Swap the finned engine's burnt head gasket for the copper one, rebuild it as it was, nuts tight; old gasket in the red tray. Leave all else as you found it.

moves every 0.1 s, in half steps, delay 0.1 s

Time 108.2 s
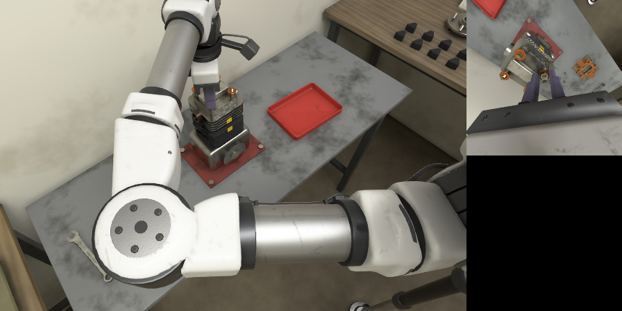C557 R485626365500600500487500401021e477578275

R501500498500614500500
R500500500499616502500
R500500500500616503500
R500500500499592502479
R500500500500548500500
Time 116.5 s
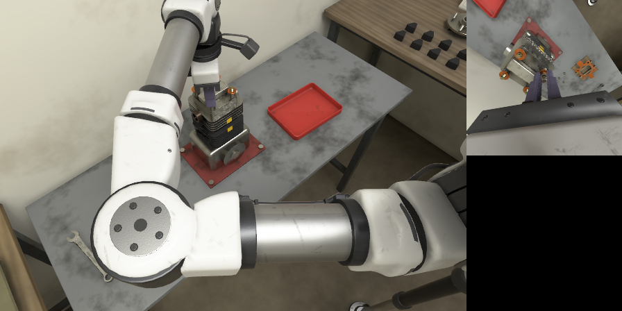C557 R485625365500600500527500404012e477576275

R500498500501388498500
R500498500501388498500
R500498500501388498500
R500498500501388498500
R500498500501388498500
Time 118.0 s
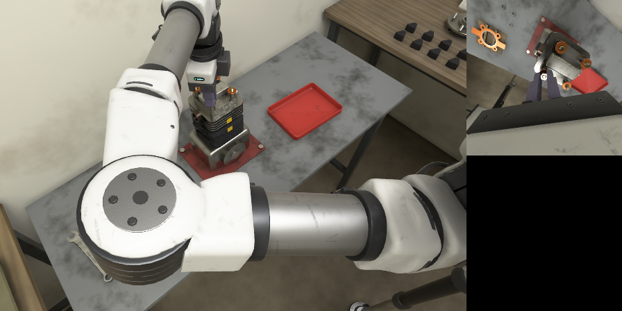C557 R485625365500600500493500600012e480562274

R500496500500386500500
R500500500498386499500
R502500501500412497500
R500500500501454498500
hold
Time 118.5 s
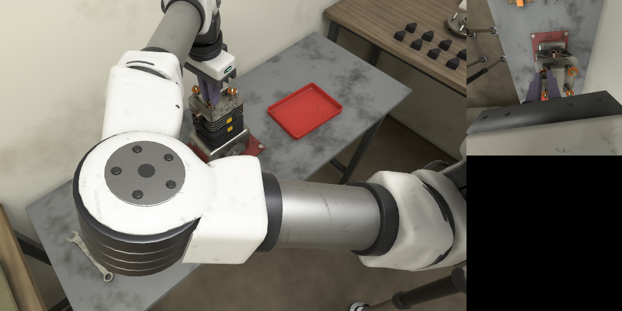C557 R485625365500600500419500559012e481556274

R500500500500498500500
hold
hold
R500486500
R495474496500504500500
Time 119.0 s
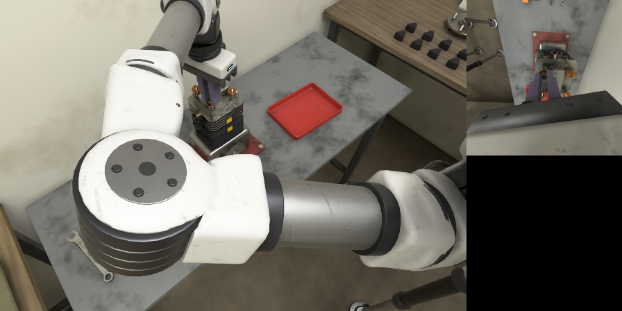C557 R485625365500600500418500557012e482555274

R475466483500522500500
R450468467500542500500
R425478450500562500500e499524453
R410492440499576502500e499534448
R402500434499582502500e500536446
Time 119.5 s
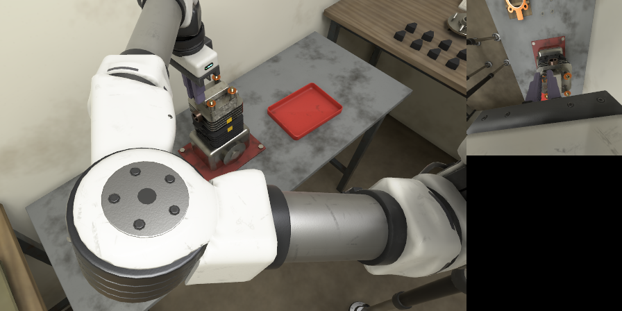C557 R474618357501600500440500580012e482558265

R400502432499586502500
R403510435500588503500
R410522440500592503500
R425544450500594503500
R442564461499596502500
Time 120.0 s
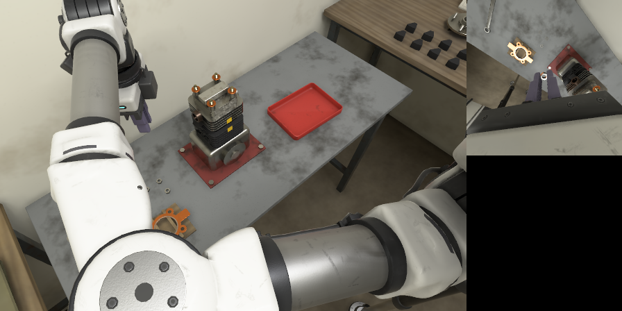C557 R452620343500600501504499600012e482565257

R460586473499594502500
R476602486499594502500
R489614494500590503500
R497616497500586503500
R500618500500584503500
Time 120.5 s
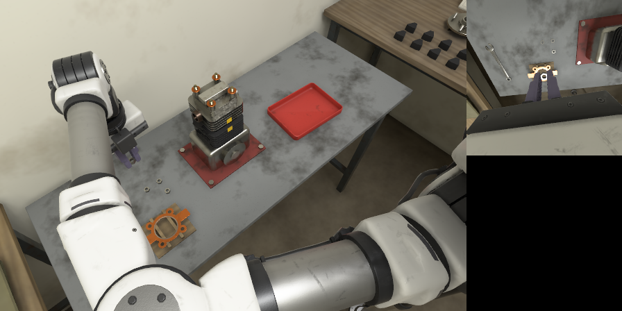C557 R443645336500600500580500560012e481582254

R500618500499586502500
R499618502499586502500
R498614499500582500500
R500598500500570500500
R500578500500554500500
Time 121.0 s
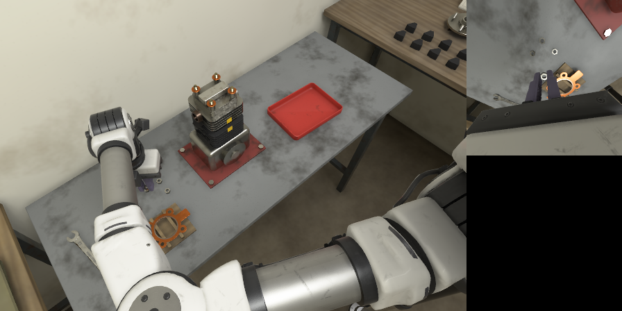C557 R443674336501600500600499491012e481596257

R500552500500532503500
R498534499
R500524500
R500522500500500500510
R500514500
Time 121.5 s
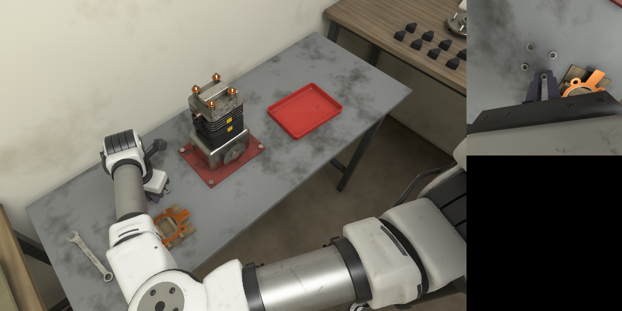C557 R443686337500600500596500472012e481600258

hold
hold
hold
hold
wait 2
R500476500500502500500
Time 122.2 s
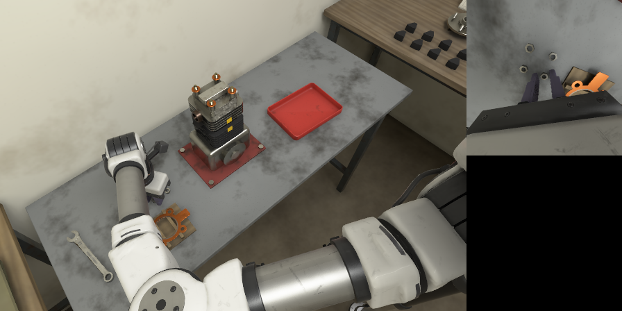C557 R443687336500600500596500472022e481601258

R500448500500506500540e499482492
R500416500500510500540e499464486
R503400500501514498540
R500388500500516500540
R500384500498516499540
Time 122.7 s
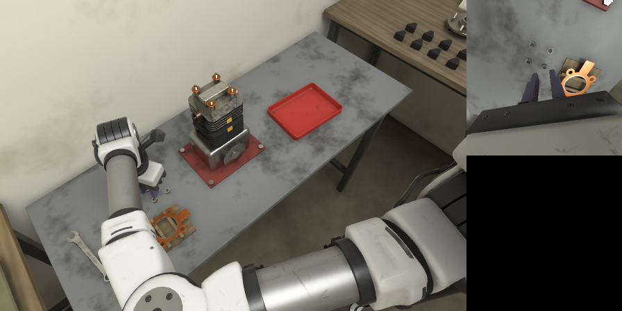C557 R443672336500600500594501466023e481594256

R502384501498516499540
R502386501500514500540
R500386500500514500540
R502386501500516500529
R505388504500516497500
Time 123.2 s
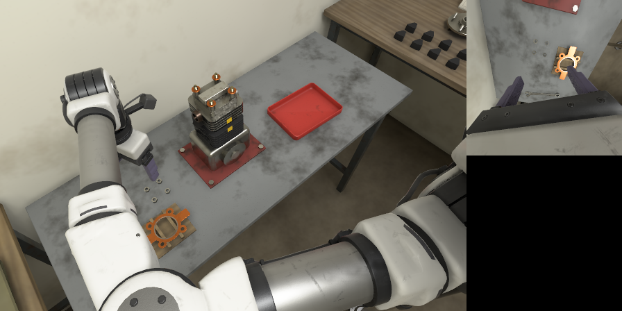C557 R443643336499600500589501454095e481578254

R511392509498516499500
R530404527500518500500
R552424547500520500500
R572456563500520500500
R580484573500518500500
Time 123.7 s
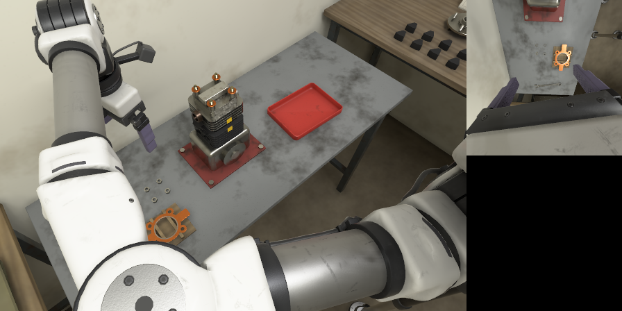C557 R448618341500600500580500441110e482566257

R585500576500516500500
R585504576501514498500
R586504578501514498500
R586506578500516500500
R585508576500516500500
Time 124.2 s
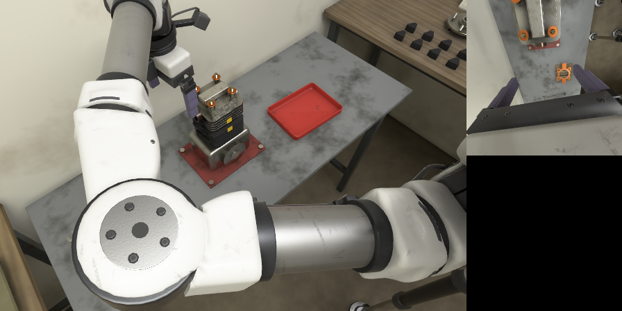C557 R469616360500600500571500430110e480563270

R579516571500514500500
R555542550501510498500
R530570527
R509580508
R503574503500500500500e492544507
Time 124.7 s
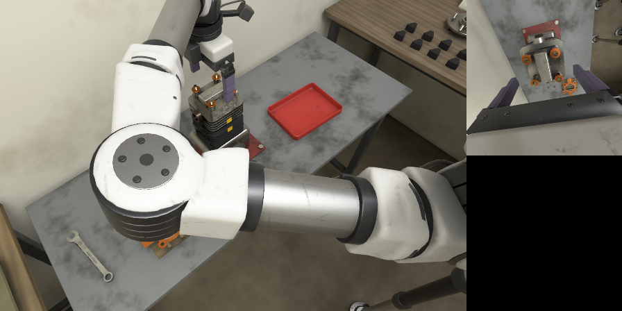C557 R485624374500600500564500423110e478566284

R500564500
R499558502
R497550500
R500542500
R500526500
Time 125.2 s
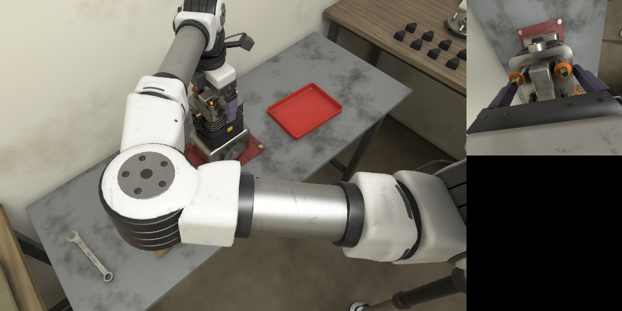C557 R486640375500600500564500423110e477575285

hold
hold
R500500500500500500460
R500500500500500500460
R500500500500500500460
hold
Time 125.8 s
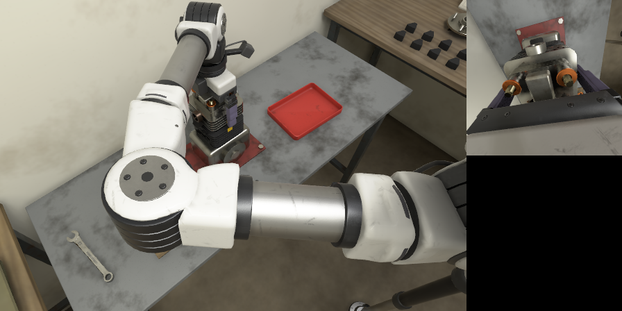C557 R486644375500600500564500423104e477577285

R500500500500500500460
R500500500500500500490
R500500500500500500490
R500500500500500500490
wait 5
R500490500
R498478499
R500458500
R500440500
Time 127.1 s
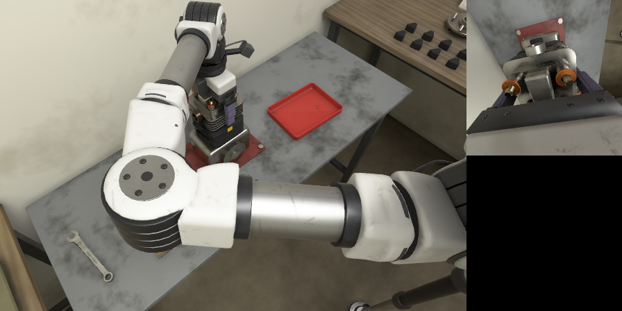C557 R486642375500600500564500423098e477575284

R500424500
R501422498
R501424498
R501428498
R500436500
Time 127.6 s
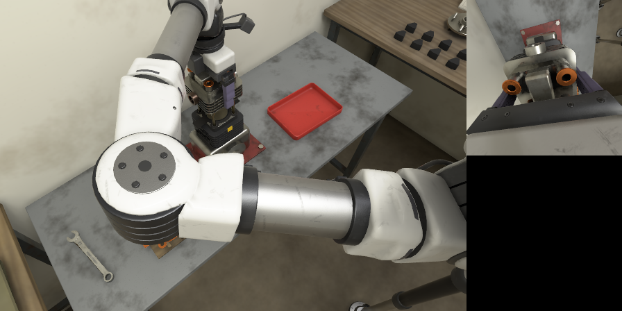C557 R486627375500600500564500423098e478568284

R500448500
R502468501
hold
hold
hold
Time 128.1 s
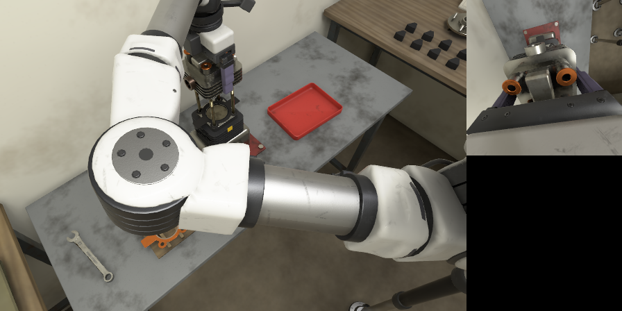C557 R486618375500600500564500423098e479564284

R488492490
R471492479
R446492464
R431492455
R415490447
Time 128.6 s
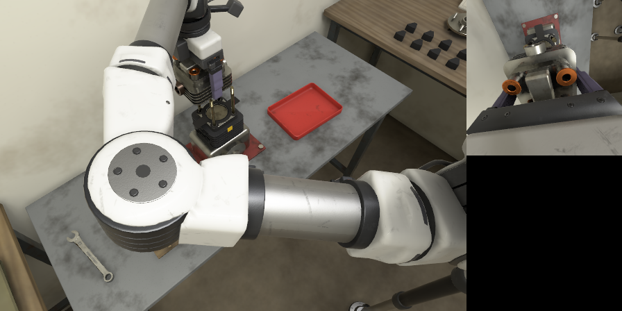C557 R478618370500600500564500423098e479564280

R407490440
R401490438
R401492435
R402492436
R402490436
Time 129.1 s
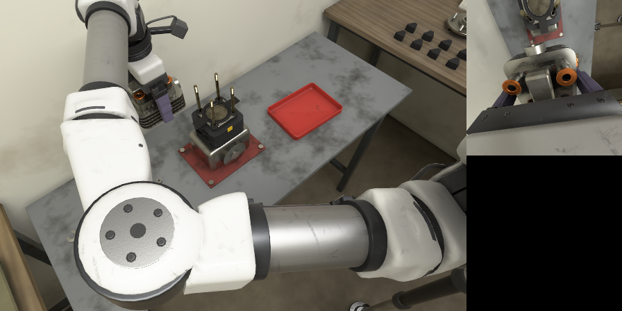C557 R454617355501600500564500423098e479566269

R402490436
R402492436
R404496438
R405502439
R415528447
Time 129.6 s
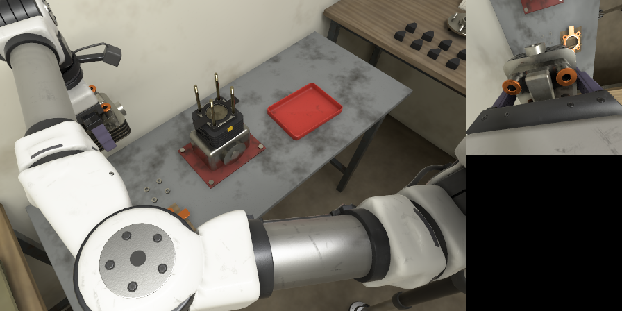C557 R427618338501600500564500423098e480568264

R430556456
R459586475499500502500
R482602491
R498610499
R502610501
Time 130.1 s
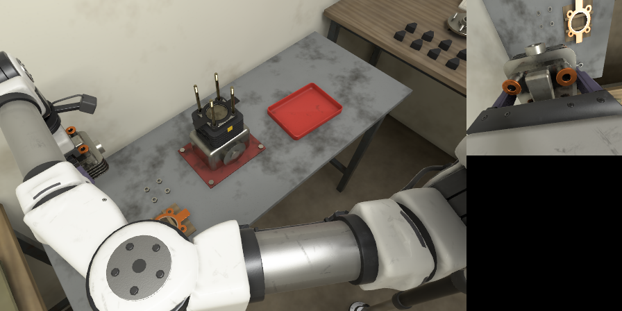C557 R417637332501600500564500423098e478577264

R502610501
R502610501
R502606501
R502600501
R502584501
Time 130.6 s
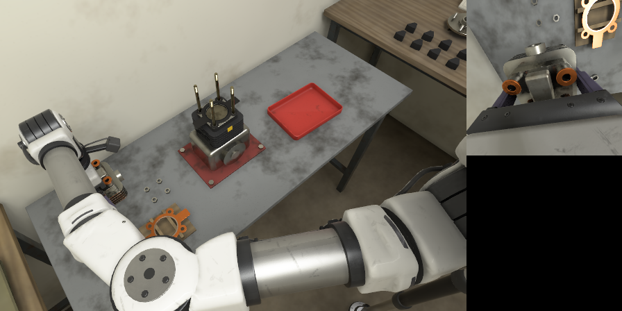C557 R417669332501600500564500423098e478594266

R502566501
R500546503
R502534501
R500522500
R500514500
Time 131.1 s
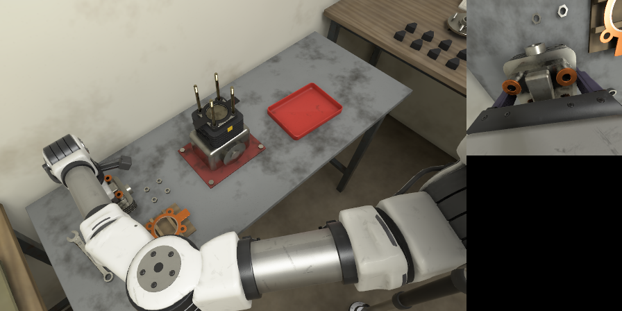C557 R417683332501600500563500423098e479601269

R500508500
R501510498499500502512
R503506500
hold
hold
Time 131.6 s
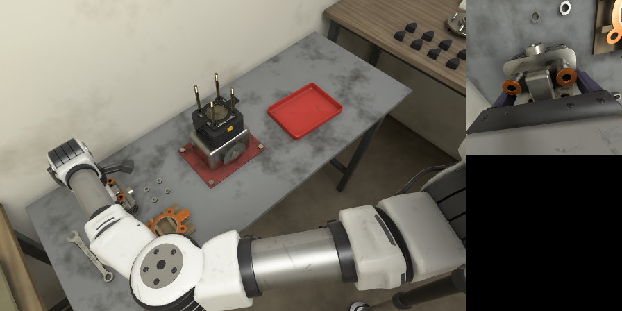C557 R417686332500600500563500423109e479602270

hold
hold
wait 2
R500478500
R500450500
R500416500
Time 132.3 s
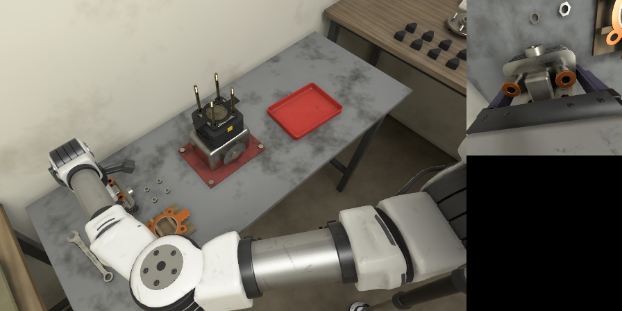C557 R418683332500600500563500423110e479600269

R500396500501500498460e498456480
R500384500501500498460
R500382500500500500460
R502382501500500500500
R503382503500500500460
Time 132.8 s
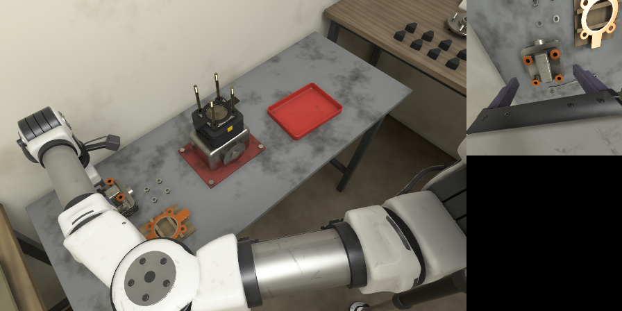C557 R417656332499600500564500423094e478587264

R512386507501500498460
R526392516500500497461
R555418531498500499500
R579448546
R596478557
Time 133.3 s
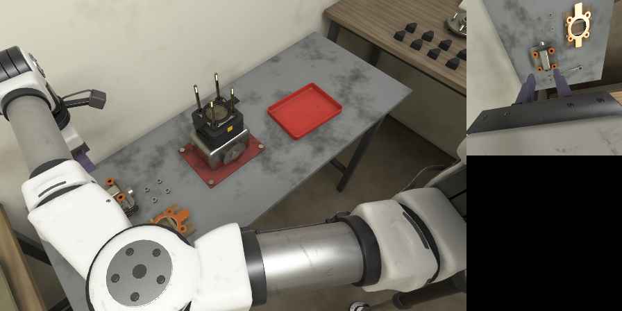C557 R425631336500600500564500423034e479575263

R600494560
R602502562
R602502562
R603502560
R603504560
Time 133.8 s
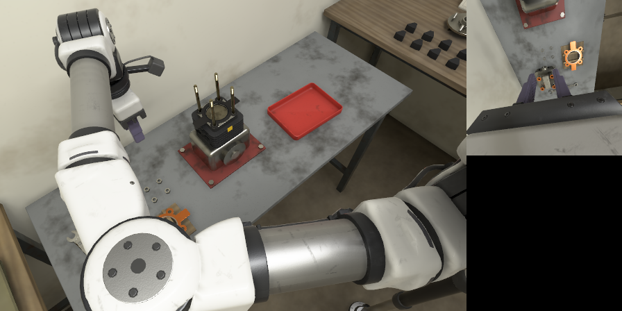C557 R450629351499600500564500423034e479572266

R602504562
R597506558
R574524545
R547544528
R521556512
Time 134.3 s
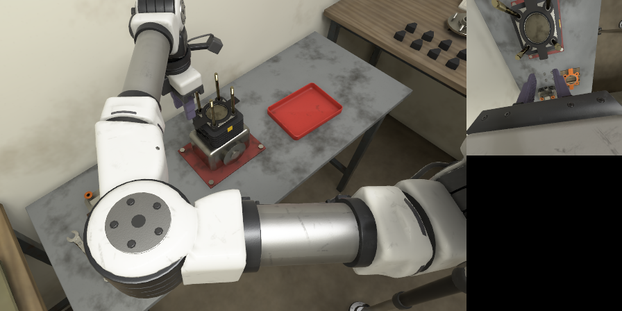C557 R472631364499600500564500423034e478572273

R506554505
R498544499
R498532499
R498526499
R500522500
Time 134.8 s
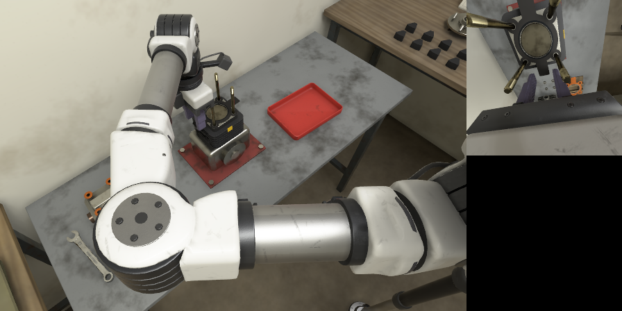C557 R474643365500600500564500423034e477578275

R500514500
hold
hold
R500500500500500500466
hold
hold
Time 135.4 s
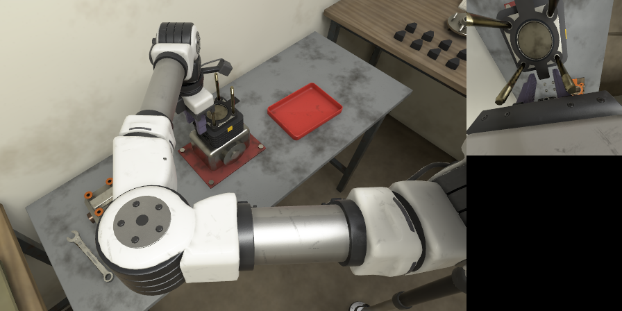C557 R474646365500600500564500423034e477579275

hold
hold
hold
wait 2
R500492500
R500480500
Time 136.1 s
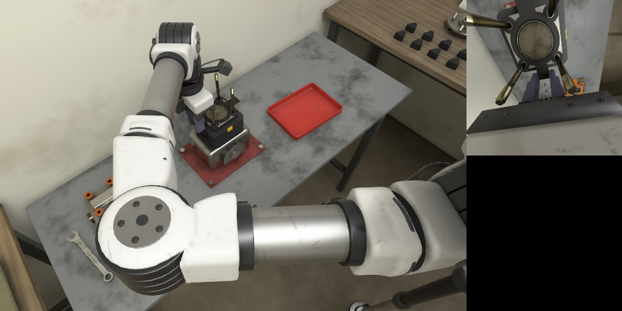C557 R474646365500600500564500423021e477579275

R500468500
R500458500
R500452500
R500448500
R502448501
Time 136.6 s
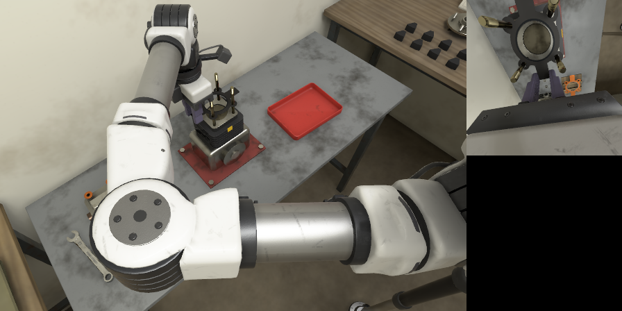C557 R474637365500600500564500423021e477575274

R500446500e503484500
R500446500e503486500
R500448500e503482503
R500452500e504474501
R500462500e503482503
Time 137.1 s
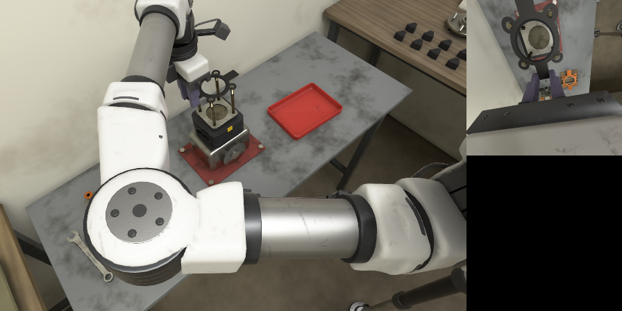C557 R474622365500600500564500423021e478569275

R500480500e503488497
hold
R500500500
hold
hold
R517500508501502498500
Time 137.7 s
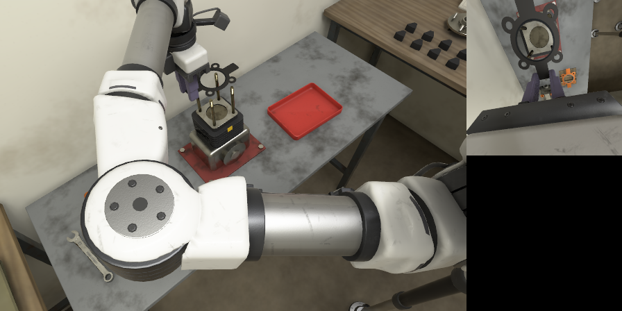C557 R474620365500600500564500423021e478567275

R535498518
R560498533500502500500
R582496545500502500500
R597498552500504500500
R599496552
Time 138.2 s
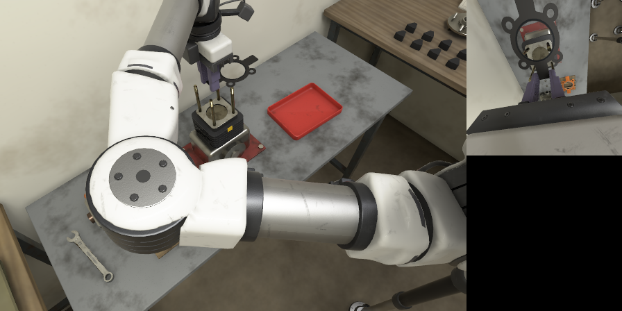C557 R490619374500600500562500421021e478565284

R601496553501504498500
R600496555
R600496555501504498500
R601498553
R601500553500504500500
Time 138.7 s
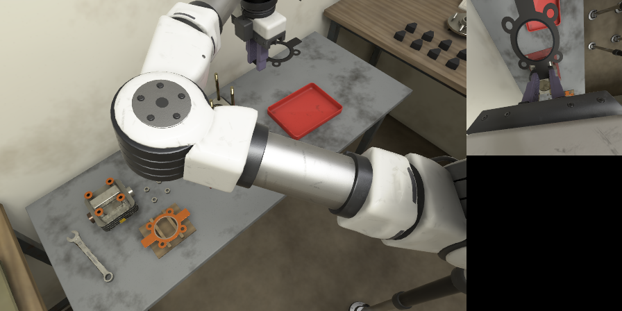C557 R515619387500600500560500420021e481563303

R598508554
R591530550500504500500
R579556543
R554582528
R529600515
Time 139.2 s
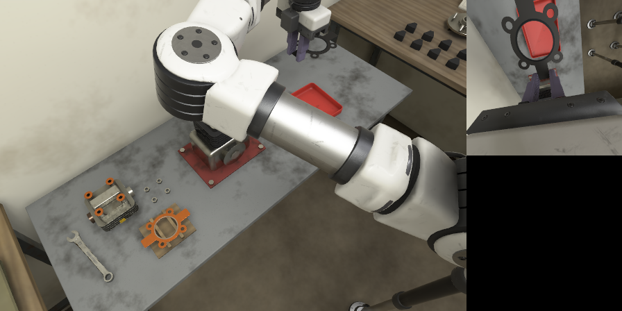C557 R535626398500600500558500418021e487564319

R509612505
R502614501
R499612502
R499610502
R499606502
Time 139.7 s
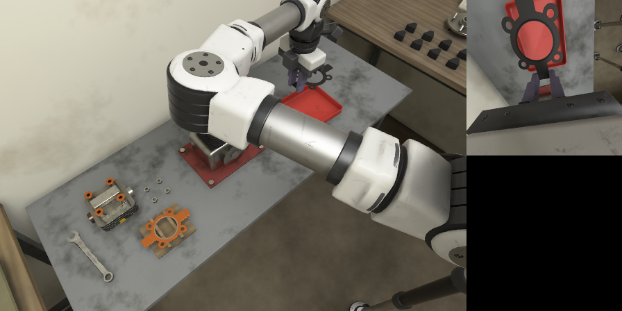C557 R537654399500600500558500418021e487577325

R500598500
R500572500e503544505
R498546499e502530501
R498520499e502514501
Re502504501
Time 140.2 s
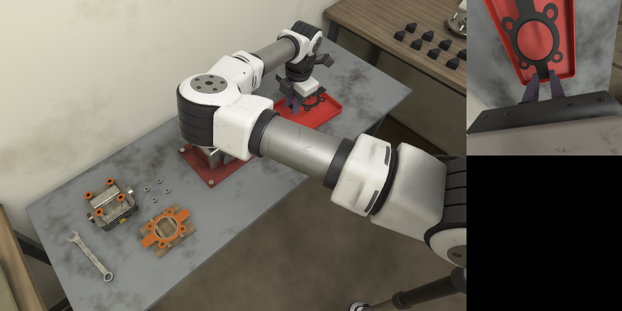C557 R537673399500600500558500418021e488589327

hold
R500500500
hold
R500510500
R500528500
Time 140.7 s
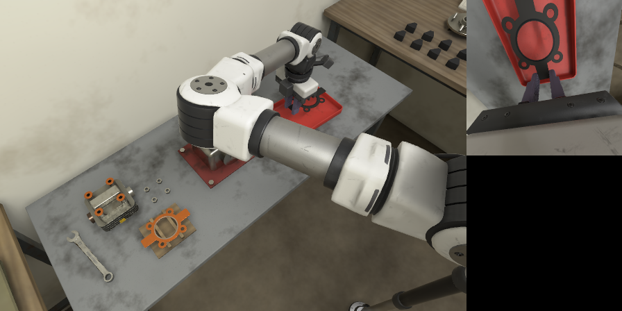C557 R537673399500600500558500418021e488589327

R500542500
R500546500
R502538501
R500528500
R499518502
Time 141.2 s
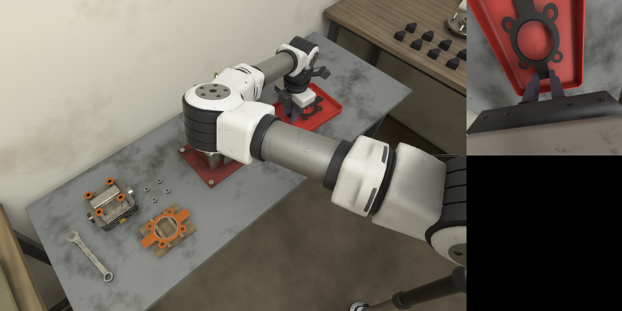C557 R537683399500600500558500418021e489594328

R500514500
R501512498500500500513
hold
R500502500
hold
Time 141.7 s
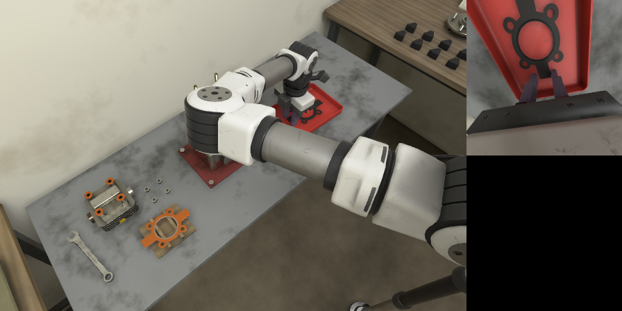C557 R537686399500600500558500418034e490596328

hold
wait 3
R500476500
R500448500
R500416500
R500398500
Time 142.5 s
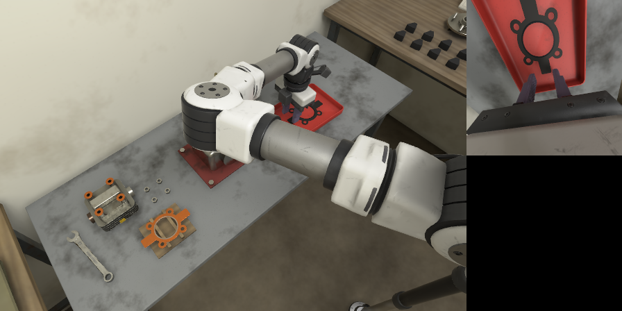C557 R537679399500600500558500418034e489593328

R502386501
R500384500
R500384500e498444490
R501384498498498499500e499448489
R501384498e502450491
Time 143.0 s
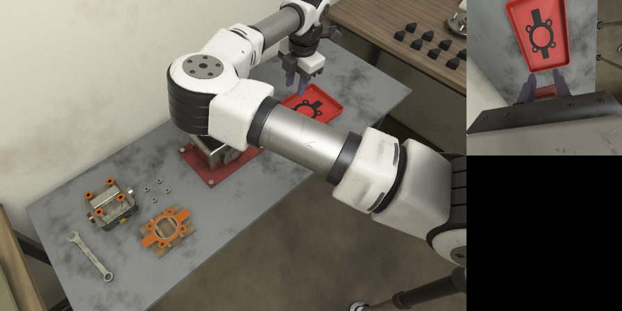C557 R537648399500600500558500419034e487576324

R498384499
R490388490
R478396477500498500500
R456418456
R437442438
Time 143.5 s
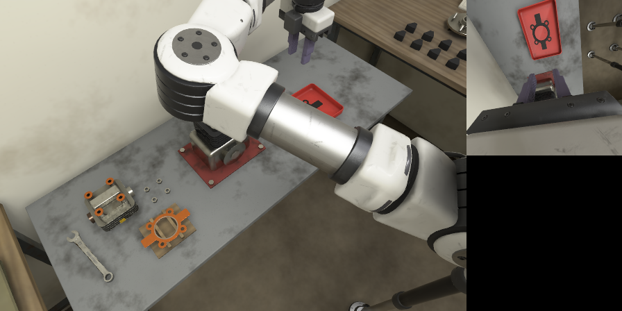C557 R532621395500600501559500419034e486563316

R424470426
R418488421
R417500418499498502500
R416500419
R416500419
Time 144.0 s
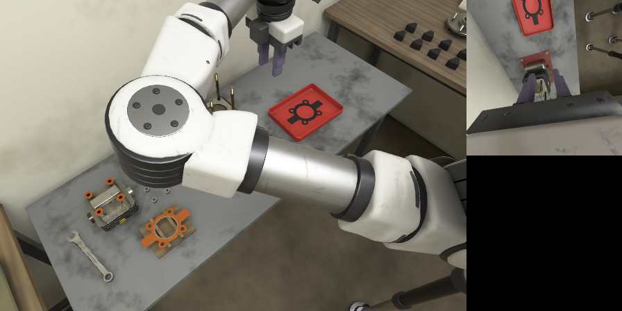C557 R512617375500600501560501420034e479562290

R416500419
R417502418
R417502418498498499500
R416500419
R416500419
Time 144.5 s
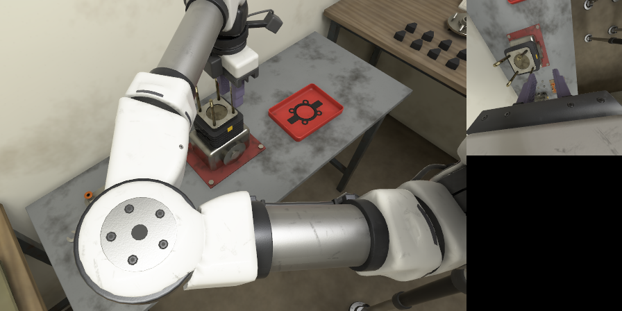C557 R494617357501600501561500420034e479565269

R417500418499498502500
R417500418
R416500419
R416500419
R417500418
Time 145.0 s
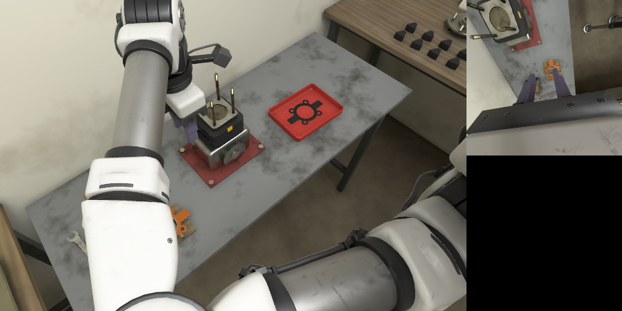C557 R471617334500600500561500421034e486569245

R417500418
R416502419499498502500
R418508421
R421526423
R428546429
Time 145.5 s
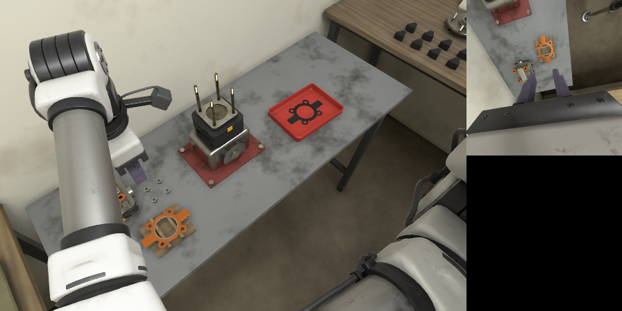C557 R450619314500600500562500421034e491572234

R446574446500498500500
R464596465
R481610482499498502500
R492614494
R498616499e503562497
